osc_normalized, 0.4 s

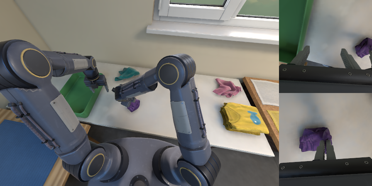R 437 77 74, 39 -16 -91, 84 -35 42, 5. L 446 282 162, 0 -1 -100, 12 -99 1, 81. Base. Head 3 55. Camera 45 5 727, 57 3 -82, 5 -100 0

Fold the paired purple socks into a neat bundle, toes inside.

[-0.099, 0.054, -0.112, -0.104, -0.230, -0.085, 1.00, -0.001, 0.002, 0.000, 0.000, 0.000, 0.000, -0.47, 0.000, 0.000, 0.000, 0.000, 0.000]
